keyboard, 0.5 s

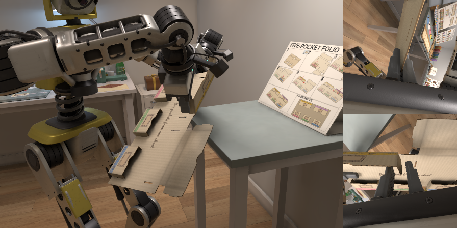R 24 189 621, 11 83 54, -22 55 -80, 22. L 35 185 796, -46 53 -72, -49 -82 -30, 1. Camera 1191, -2 33 95, 100 6 0

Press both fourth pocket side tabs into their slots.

R> a3 r22 s14 q1 z8 L> x1
